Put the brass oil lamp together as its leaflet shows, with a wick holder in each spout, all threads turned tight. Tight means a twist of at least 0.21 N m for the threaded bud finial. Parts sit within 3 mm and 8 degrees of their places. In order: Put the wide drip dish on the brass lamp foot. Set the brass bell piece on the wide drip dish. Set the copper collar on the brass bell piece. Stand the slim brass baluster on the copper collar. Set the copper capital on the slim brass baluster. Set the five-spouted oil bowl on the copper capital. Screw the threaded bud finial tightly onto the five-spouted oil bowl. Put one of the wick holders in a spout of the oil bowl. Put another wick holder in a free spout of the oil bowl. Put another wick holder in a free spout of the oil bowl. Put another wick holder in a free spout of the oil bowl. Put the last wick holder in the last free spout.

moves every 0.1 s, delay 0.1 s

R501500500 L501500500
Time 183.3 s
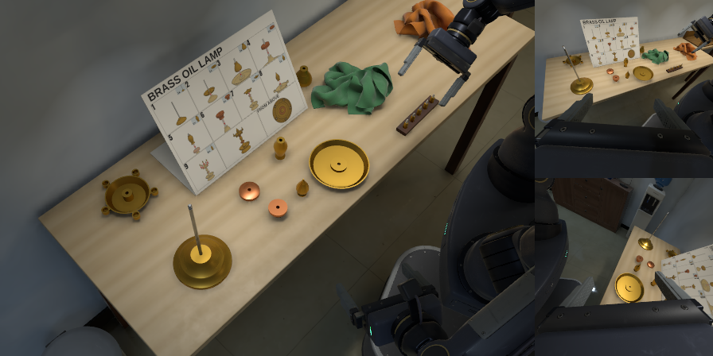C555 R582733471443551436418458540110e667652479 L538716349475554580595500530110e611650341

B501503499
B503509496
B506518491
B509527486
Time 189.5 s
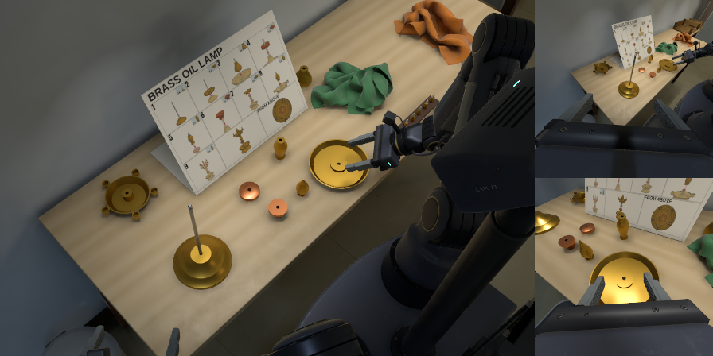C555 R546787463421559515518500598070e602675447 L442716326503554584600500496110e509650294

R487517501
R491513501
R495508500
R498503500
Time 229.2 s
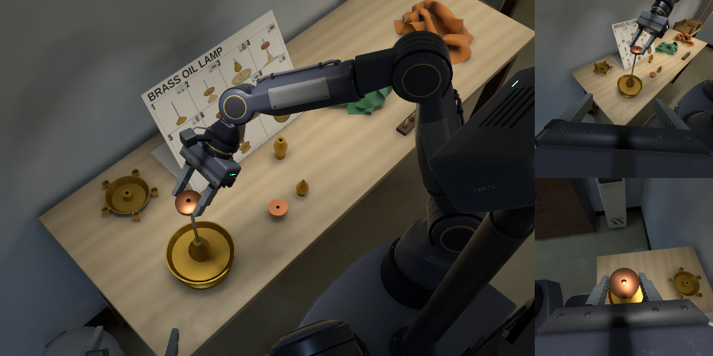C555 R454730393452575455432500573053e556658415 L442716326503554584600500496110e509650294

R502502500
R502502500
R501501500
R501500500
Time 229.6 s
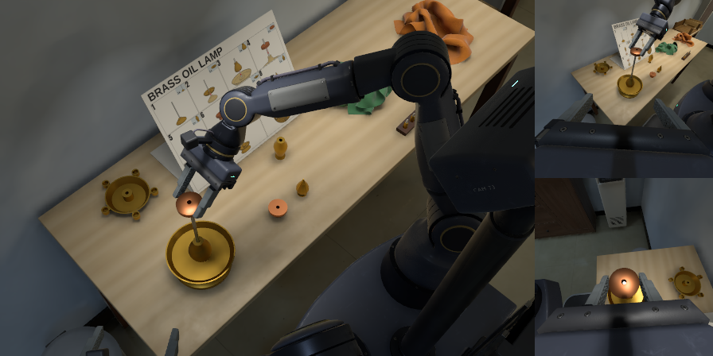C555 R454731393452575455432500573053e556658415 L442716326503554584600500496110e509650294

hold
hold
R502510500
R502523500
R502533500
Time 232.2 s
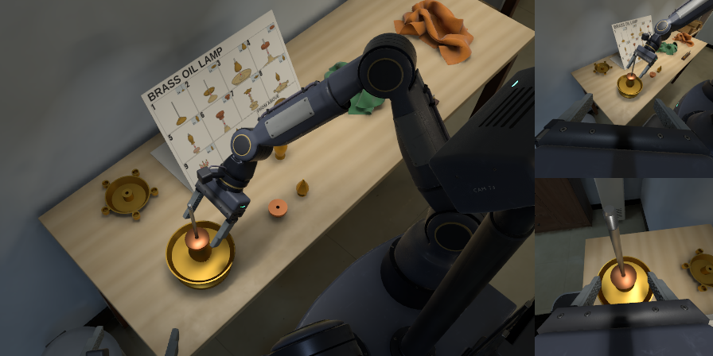C555 R458762397450574456433500575084e548668427 L442716326503554584600500496110e509650294

R521501543496510504493
R523507548497511505500
R525508547497511504500e533511530
R527509546498510504500
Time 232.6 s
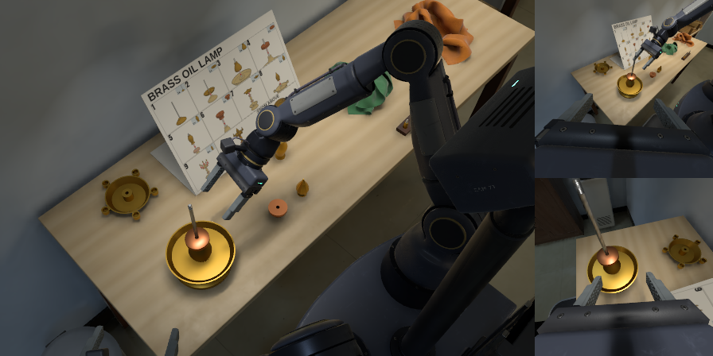C555 R466761414440569460444500583077e560669437 L442716326503554584600500496110e508650294

R527509545498509504496
R528509544498510503500
R530509544498510503500
R531509542499509503500
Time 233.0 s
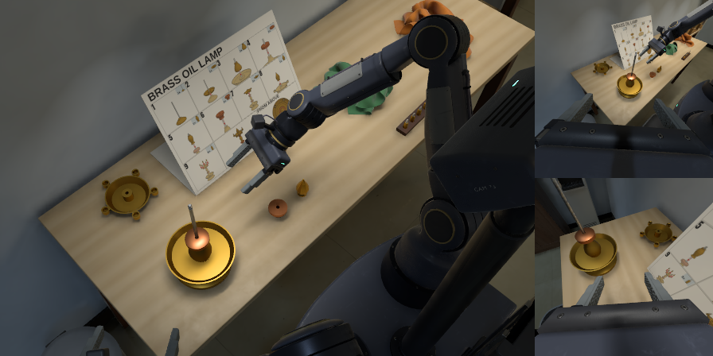C555 R477765434431565467457500590073e575674447 L442716326503554584600500496110e509650294

R532510542499509503497
R532510541499510503500
R533510541499510503500
R533511539499510503500
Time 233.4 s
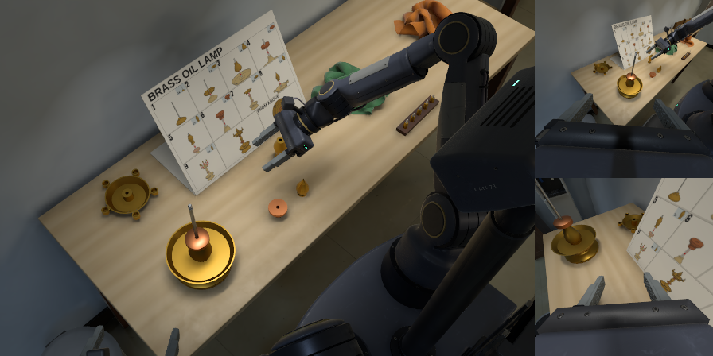C555 R491770452424561477471500596070e589678452 L442716326503554584600500496110e509650294

R532512538500511503500
R525513531500510503500e527517507
R518514523500509502500e522519508
R510512514500507501500
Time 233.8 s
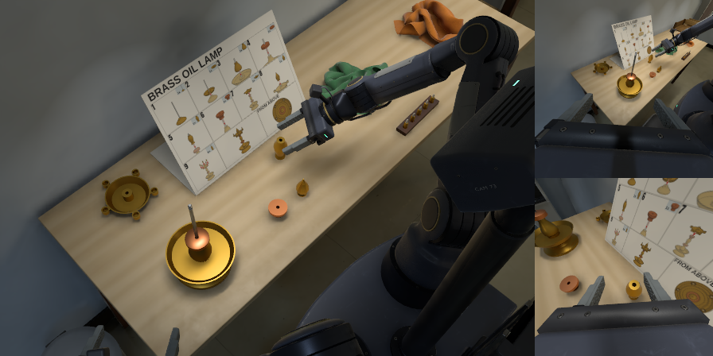C555 R503774467419558487484500599070e601684455 L442716326503554584600500496110e509650294

R503508506500504501500
R500506502500502501500
R499503500
R499501499500501500500
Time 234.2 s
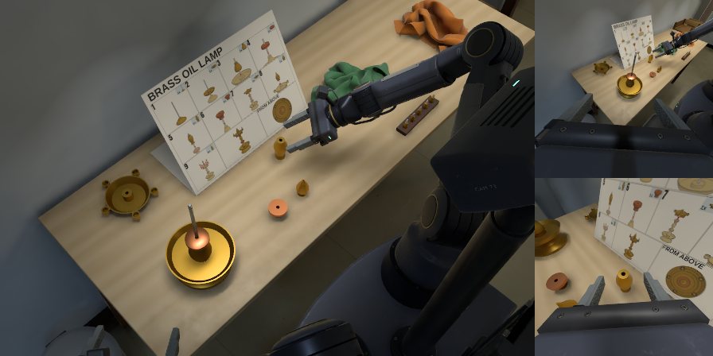C555 R506780473417556494493500600070e605690457 L442716326503554584600500496110e509650294

hold
hold
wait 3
R500499498
hold
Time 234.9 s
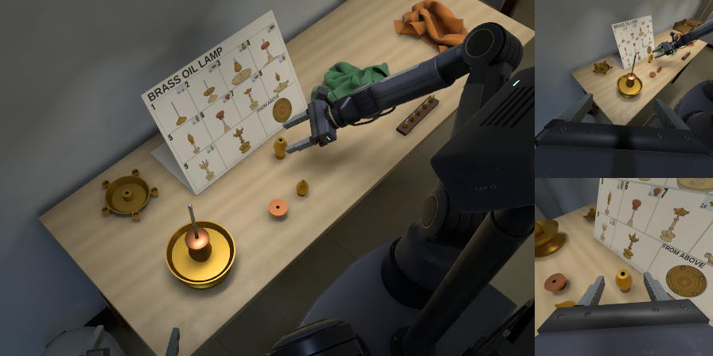C555 R506780472417556495494500600070e605690458 L442716326503554584600500496110e509650294

hold
hold
R496508499
R491515498
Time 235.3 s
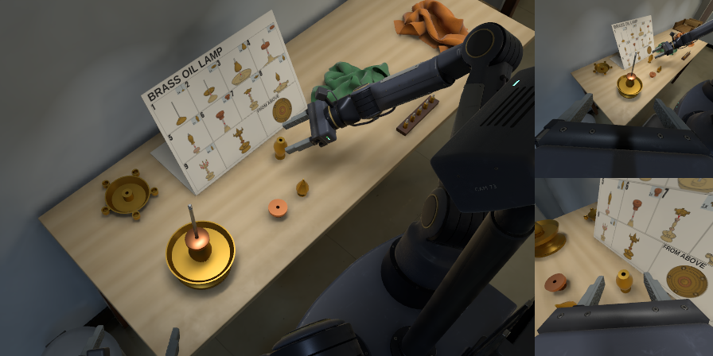C555 R506780472417556495494500600070e605691458 L442716326503554584600500496110e509650294

R488518498
R489517498
R492513498
R496508499
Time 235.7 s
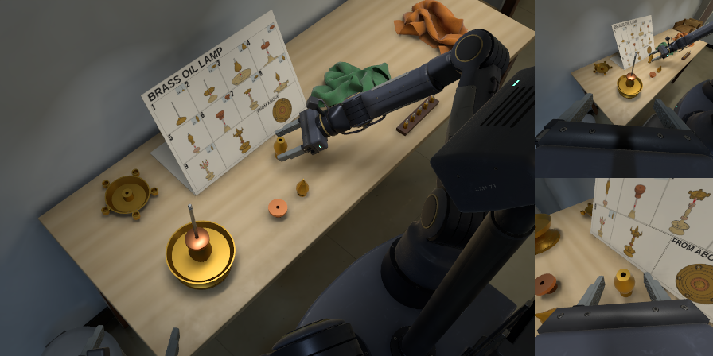C555 R501788471417556494493500600070e603699463 L442716326503554584600500496110e509650294

hold
R500501499
hold
R501499499500500500460
R501499500500500500460
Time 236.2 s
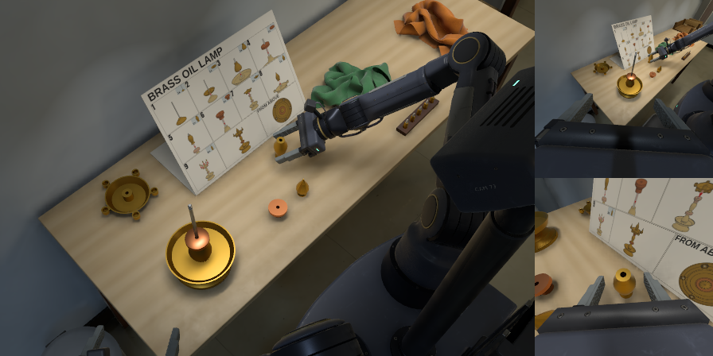C555 R500790471417556495494500600070e603702464 L442716326503554584600500497110e509650294

R501500499500500500460
R500500499500500500460
R500499499500500500460
R500499499500500500490
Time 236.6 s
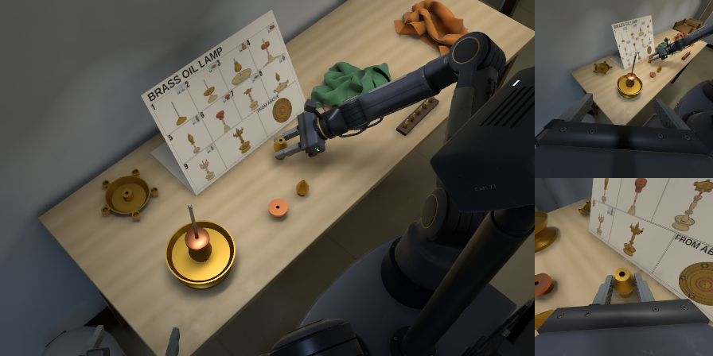C555 R500790472417556495494500600037e603702464 L442716326503554584600500496110e509650294

R500499499501500501490
R500499499501500501490
R501499500500500500500
hold
